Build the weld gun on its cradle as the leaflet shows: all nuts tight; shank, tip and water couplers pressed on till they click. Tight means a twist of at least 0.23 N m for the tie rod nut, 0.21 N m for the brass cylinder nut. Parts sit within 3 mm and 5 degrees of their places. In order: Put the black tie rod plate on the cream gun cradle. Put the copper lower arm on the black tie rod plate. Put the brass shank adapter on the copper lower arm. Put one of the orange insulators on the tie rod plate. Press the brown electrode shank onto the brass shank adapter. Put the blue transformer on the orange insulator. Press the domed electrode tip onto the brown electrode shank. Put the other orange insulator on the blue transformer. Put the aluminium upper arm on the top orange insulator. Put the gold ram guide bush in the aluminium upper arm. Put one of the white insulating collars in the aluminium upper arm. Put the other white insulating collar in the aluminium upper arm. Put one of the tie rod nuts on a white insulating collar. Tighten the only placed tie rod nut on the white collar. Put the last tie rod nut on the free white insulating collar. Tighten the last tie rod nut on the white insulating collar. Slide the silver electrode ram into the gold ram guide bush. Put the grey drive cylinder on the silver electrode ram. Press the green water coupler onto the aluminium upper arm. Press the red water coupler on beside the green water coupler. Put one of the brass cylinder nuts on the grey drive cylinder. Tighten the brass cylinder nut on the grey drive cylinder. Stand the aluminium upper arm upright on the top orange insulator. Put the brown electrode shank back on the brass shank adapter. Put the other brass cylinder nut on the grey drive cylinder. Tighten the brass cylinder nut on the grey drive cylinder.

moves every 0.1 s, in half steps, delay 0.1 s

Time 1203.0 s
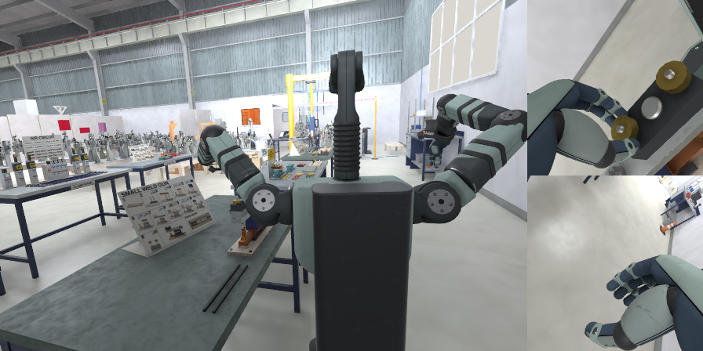C511 R669550519500600500534500594040t512513604i518566605m504566605r490567602e663512431 L476573525501600500406501533022t512477604i520442605m505442605r492464547e460510474

Le499490488
L498500499e500488487
Le498488486
hold
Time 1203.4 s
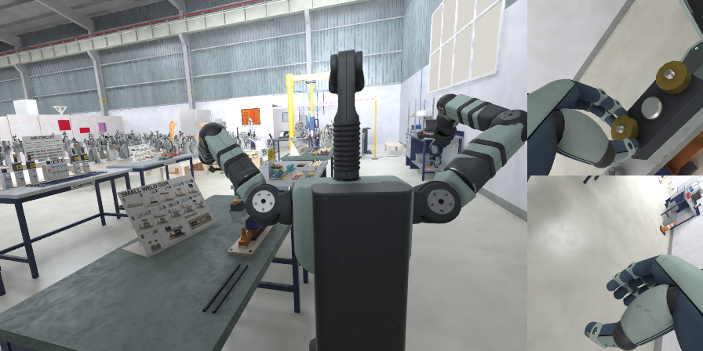C511 R669550519500600500534500594040t512513604i518566605m504566605r490567602e663512431 L476573525500600500406501533022t512477604i520442605m505442605r492464547e460508472

Lt501488497i499510498m501508498e497492487
hold
Le497494487
hold
